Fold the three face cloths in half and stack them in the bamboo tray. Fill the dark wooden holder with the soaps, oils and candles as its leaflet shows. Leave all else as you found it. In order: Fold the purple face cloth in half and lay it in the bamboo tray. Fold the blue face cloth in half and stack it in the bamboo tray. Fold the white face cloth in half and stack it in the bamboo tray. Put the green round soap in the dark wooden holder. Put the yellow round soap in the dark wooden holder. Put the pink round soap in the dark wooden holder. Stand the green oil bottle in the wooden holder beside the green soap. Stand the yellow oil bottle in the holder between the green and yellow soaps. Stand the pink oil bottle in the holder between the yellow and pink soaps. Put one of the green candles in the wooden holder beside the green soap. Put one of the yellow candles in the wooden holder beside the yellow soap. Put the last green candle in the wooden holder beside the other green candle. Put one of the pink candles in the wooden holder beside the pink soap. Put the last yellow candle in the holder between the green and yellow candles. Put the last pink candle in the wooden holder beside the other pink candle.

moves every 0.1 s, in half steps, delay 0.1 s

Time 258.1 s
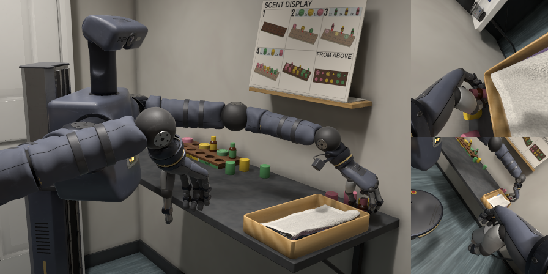C513 R485589470500600500549500587062t515509625i521585625m504585626r487586622l473588609e404561423 L612622552516597519424500564024t515471624i523433625m506432625r490460559l479460554e525567609

Ll500499498
hold
Lr500499498l500499499
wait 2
L499490502r499498499l500499499
L499480502
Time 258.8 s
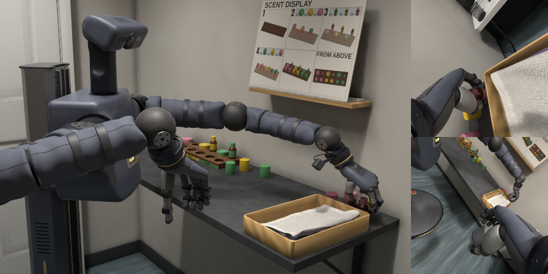C513 R485589470500600500549500587062t515509625i521585625m504585626r487586622l473588609e404561423 L612622552516597519424500564023t515471624i523433625m506432625r490459556l478459551e525567609

L500470500
L498466499e501476498
L498462499
L498460499
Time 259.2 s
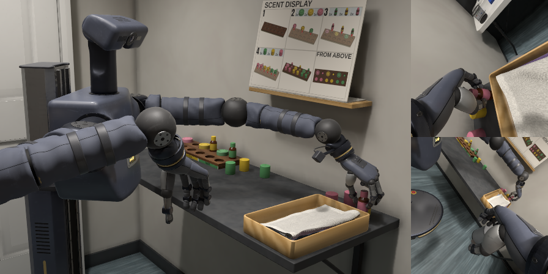C513 R485589470500600500549500587062t515509625i521585625m504585626r487586622l473588609e404560423 L611614552516597519424500564023t515471624i523433625m506432625r490457556l478458551e525562610

L498462499
L498466499
L498472499
L496478499
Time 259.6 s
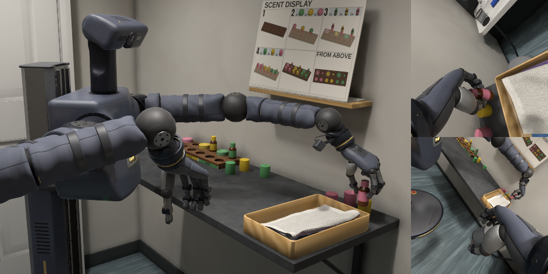C513 R485589470500600500549500587062t515509625i521585625m504585626r487586622l473588609e404560423 L611607552516597519424500564023t515471624i523433625m506432625r490457556l478458551e525559610

L489486505
L483490515
L470492526
L459492535499500502500e491482571
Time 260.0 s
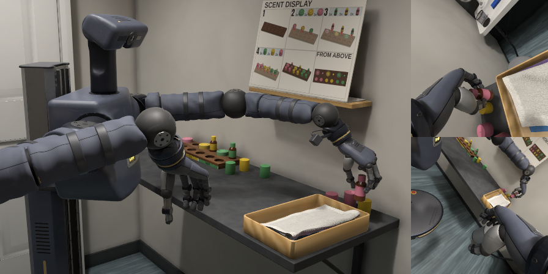C513 R485589470500600500549500587062t515509625i521585625m504585626r487586622l473588609e404560423 L607605554516597519424500564023t515471624i523433625m506432625r490457556l478458551e524557618

L450492546e487480580
L442494553e478480589
L439496558
L438496559
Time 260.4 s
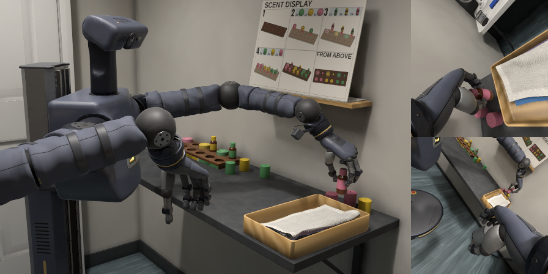C513 R485589470500600500549500587062t515509625i521585625m504585626r487586622l473588609e404561423 L596603566516597518424501564023t515471624i523433625m506432625r490457556l478458551e521553636

L439498558
L443498556
L449500555
L451500554
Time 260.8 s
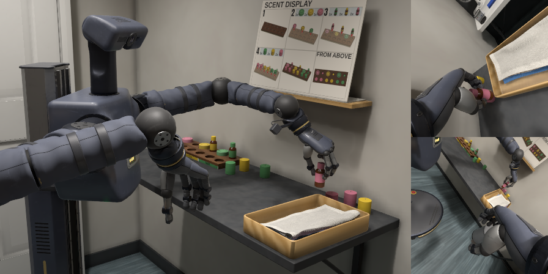C513 R485589470500600500549500587062t515509625i521585625m504585626r487586622l473588609e404561423 L585603577516597518424501564023t515471624i523433625m506432625r490457556l478458551e515552649

L451500554e461494558
L453498555
L454498558
L454500558
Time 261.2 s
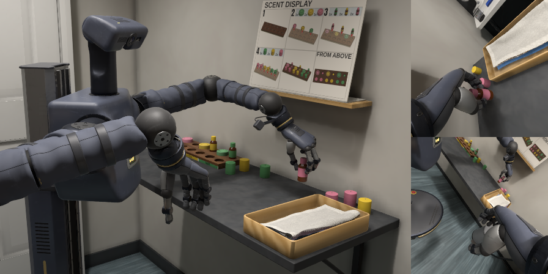C513 R485589470500600500549500587062t515509625i521585625m504585626r487586622l473588609e404561423 L573603591516597518424500564023t515471624i523433625m506432625r490457556l478458551e504552666

L454500558
L452500560
L452500560500498500500
L454500561
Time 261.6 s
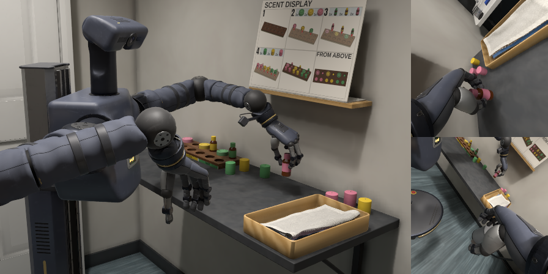C513 R485589470500600500549500587062t515509625i521585625m504585626r487586622l473588609e404561423 L563603604516597518423501564023t515471624i523433625m506432625r490457556l478458551e493555678

L455500563
L455498563
L453498562501498503500
L453500562
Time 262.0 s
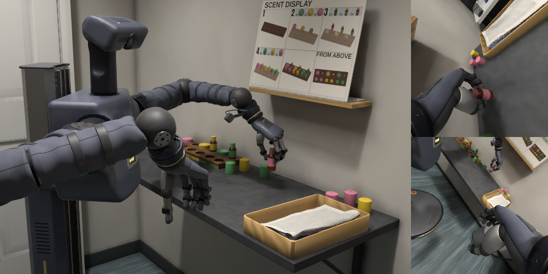C513 R485589470500600500549500587062t515509625i521585625m504585626r487586622l473588609e404561423 L553603618516597518423500563023t515471624i523433625m506432625r490457556l478458551e478559687

L455500563
L455500563
L455500563500498500500
L456500565
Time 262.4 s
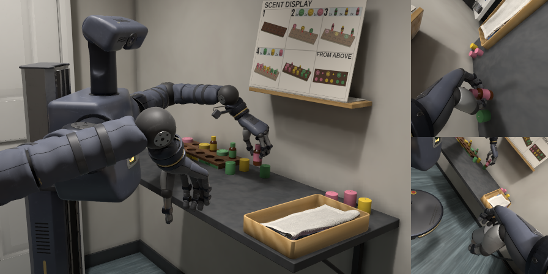C513 R485589470500600500549500587062t515509625i521585625m504585626r487586622l473588609e404561423 L543603632515597518422500563023t515471624i523433625m506432625r490457556l478458551e460563694

L456500565
L457500563
L457500563
L457500563e430530496
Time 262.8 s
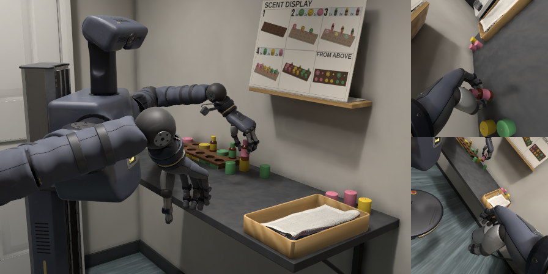C513 R485589470500600500549500587062t515509625i521585625m504585626r487586622l473588609e404561423 L534603646515597518422500562023t515471624i523433625m506432625r490457556l478458551e443568696

L457500560502498501500
L458500558
L457500560
L457498563
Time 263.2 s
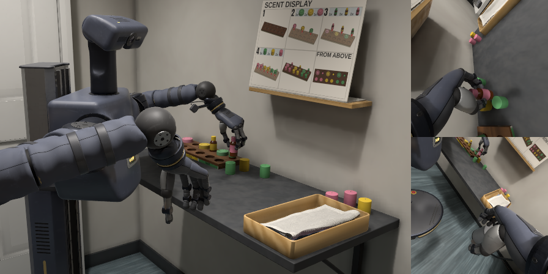C513 R485589470500600500549500587062t515509625i521585625m504585626r487586622l473588609e404561423 L525603660515597519421500562023t515471624i523433625m506432625r490457556l478458551e428574694

L456500565
L456500565e449524482
L455500566500498500500e453526480
L455500566e456522480
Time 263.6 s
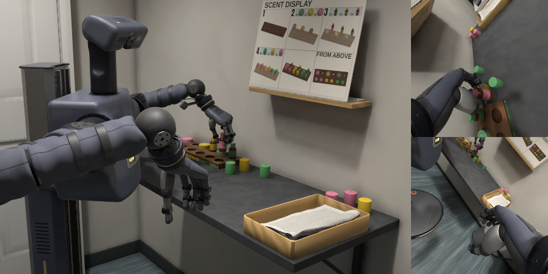C513 R485589470500600500549500587062t515509625i521585625m504585626r487586622l473588609e404561423 L517603672515597519421500562023t515471624i523433625m506432625r490457556l478458551e419578691

L453502565e460516480
L455502566e468512483
L457500567e470512484
L457500567e476512486
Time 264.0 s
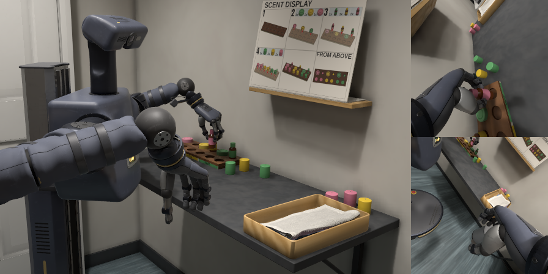C513 R485589470500600500549500587062t515509625i521585625m504585626r487586622l473588609e404561423 L506603689515597519421500561023t515471624i523433625m506432625r490457556l478458551e408582686

L458502566e483510489
L459502564
L460500562
L463502562
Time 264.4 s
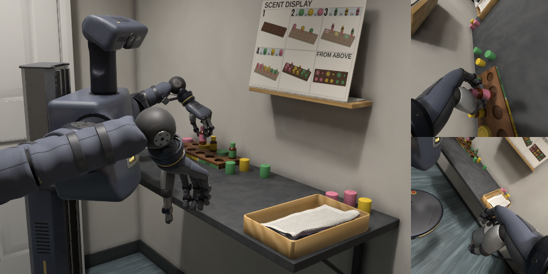C513 R485589470500600500549500587062t515509625i521585625m504585626r487586622l473588609e404561423 L497604703515597519421500561023t515471624i523433625m506432625r490457556l478458551e405584684

L467502560500498500500
L471502557
L473502554
L478502550e510498507
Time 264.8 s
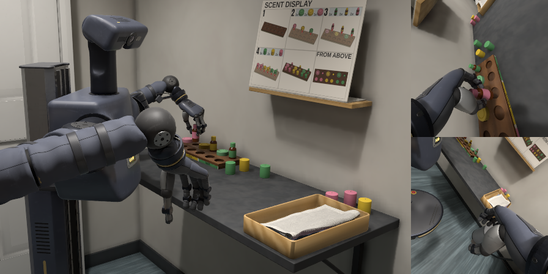C513 R485589470500600500549500587062t515509625i521585625m504585626r487586622l473588609e404561423 L490604716515597519420501561023t515471624i523433625m506432625r490457556l478458551e404583684

L480502547e513502506
L484502545t502487497i500506499m499507498
L490504544
L494506544
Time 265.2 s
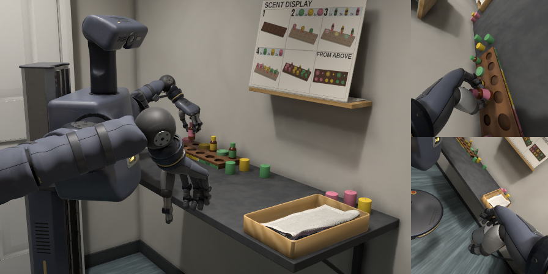C513 R485589470500600500549500587062t515509625i521585625m504585626r487586622l473588609e404560423 L487605726515597519420501561023t516471624i524433625m505432625r490457556l478458551e407583686

L497506547
L501508549
L504510548
L505510547
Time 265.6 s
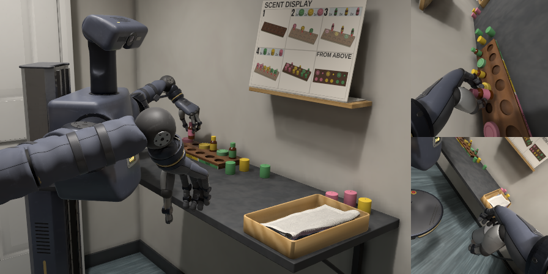C513 R485589470500600500549500587062t515509625i521585625m504585626r487586622l473588609e404560423 L487607736515597519420501561023t516470624i524433625m505432625r490457556l478458551e412581688

L508510542
L509512537
L508512527
L508512520
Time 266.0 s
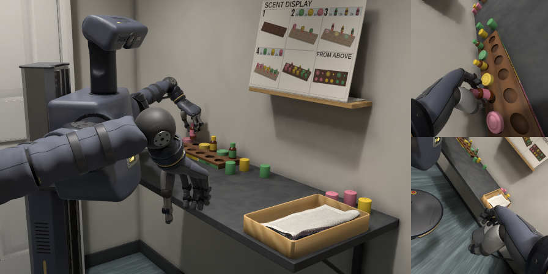C513 R485589470500600500549500587062t515509625i521585625m504585626r487586622l473588609e404560423 L489610745515597519420501561023t516470624i524433625m505432625r490457556l478458551e420578692

L508512513502500501500
L506512506
L504512505
L505512503t500488497
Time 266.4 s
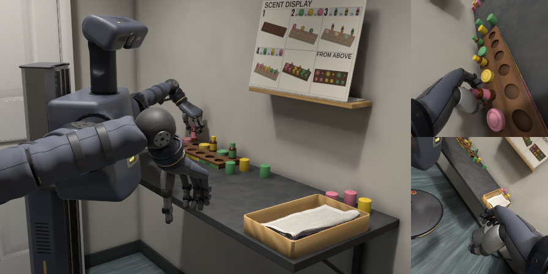C513 R485589470500600500549500587062t515509625i521585625m504585626r487586622l473588609e404560423 L490613747515597519421500561023t516470624i524433625m505432625r490457556l478458551e423578692

L505512503
L503508502
hold
hold
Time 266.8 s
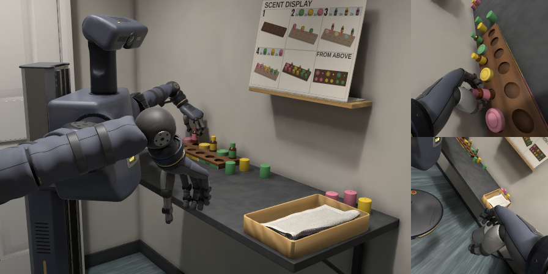C513 R485589470500600500549500587062t515509625i521585625m504585626r487586622l473588609e404560423 L491615748515597519420500561023t515471624i524433625m505432625r490457556l478458551e424578693

hold
L501502498
L501504498
L499506497
L499506497
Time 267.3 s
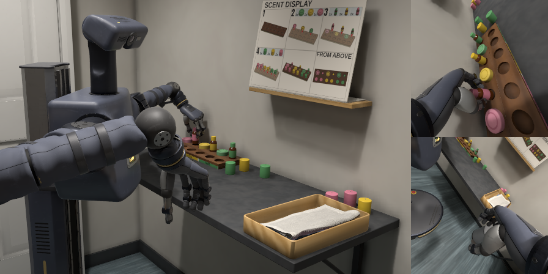C513 R485589470500600500549500587062t515509625i521585625m504585626r487586622l473588609e404561423 L491615747515597519420500561023t515471624i524433625m505432625r490457556l478458551e423578692

L501504498
L501504498
L500506500
L500506500
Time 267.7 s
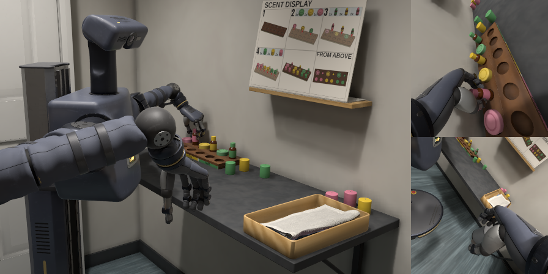C513 R485589470500600500549500587062t515509625i521585625m504585626r487586622l473588609e404561423 L491617747515597519420500561023t515471624i524433625m505432625r490457556l478458551e423579692

L500504500
L498504499
L498504499
L500504500
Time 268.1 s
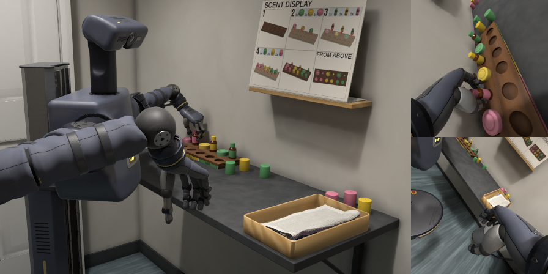C513 R485589470500600500549500587062t515509625i521585625m504585626r487586622l473588609e404561423 L491618747515597519420500561023t515471624i524433625m505432625r490457556l478458551e423579692

L500504500
L500504500
hold
L500502500
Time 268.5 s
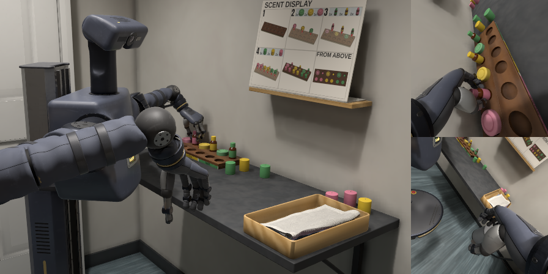C513 R485589470500600500549500587062t515509625i521585625m504585626r487586622l473588609e404560423 L491619747515597519420500561023t515471624i524433625m505432625r490457556l478458551e423579692

hold
hold
Lt500491498i499505499m501504499
Lt500497499i500502499m500502499
Lt500501500i500499500m500499500
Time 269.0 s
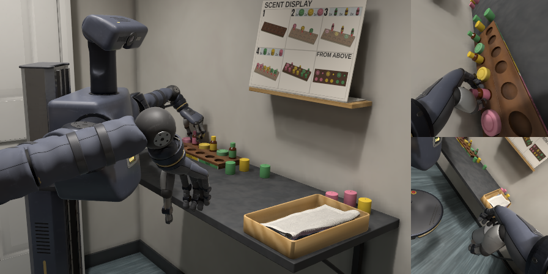C513 R485589470500600500549500587062t515509625i521585625m504585626r487586622l473588609e404560423 L491619747515597519420500561023t515471624i524433625m505432625r490457556l478458551e423579692

Lt500502500i500498500m499498500
Lt501500500i500499500m500499500
Lt500501500i500498500m500499500
Lt500502500i500498500m500498500
hold
Lt500505500i500497500m500497500r500501502l500501501
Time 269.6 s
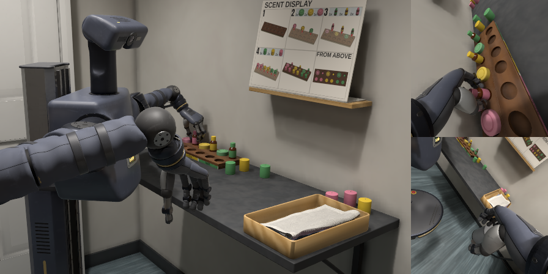C513 R485589470500600500549500587062t515509625i521585625m504585626r487586622l473588609e404561423 L491619747515597519420500561029t515474624i524430625m505429625r490457556l478458551e423579692

Li500498500m501499500r500502504l500501503
Lr500501503l500501504
Lt500502500r500501506l501502506
Lt500503500i500498500m500498500
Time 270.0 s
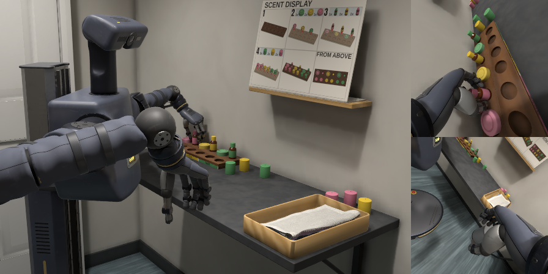C513 R485589470500600500549500587062t515509625i521585625m504585626r487586622l473588609e404561423 L491619747515597519420500561035t515478624i524428625m506428625r490459559l478459554e423579692

Lr500500504l500500503
Lr500500502l500500502
Lr500500502
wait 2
L500498500r500501501l501501501
L500492500
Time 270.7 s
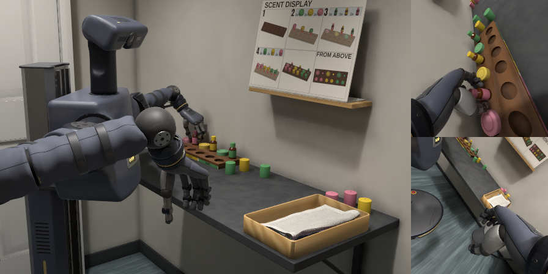C513 R485589470500600500549500587062t515509625i521585625m504585626r487586622l473588609e404561423 L491619747515597519420500561040t515480624i524426625m506426625r490459565l478460559e423579692

L498486499t500501500i500499500m500499500
L498480499
L498476499
L498474499
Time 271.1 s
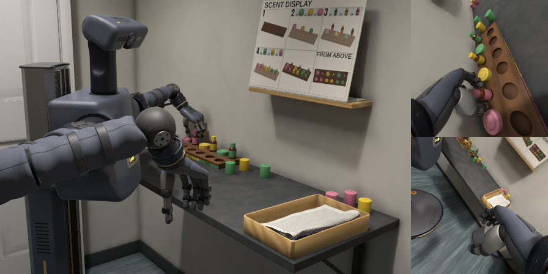C513 R485589470500600500549500587062t515509625i521585625m504585626r487586622l473588609e404560423 L491616747515597519420500561041t515481624i524425625m506425625r490460566l479461560e423578692

L498474499t500501500
L498474496
L496474495i500499500m500499500
L493474496
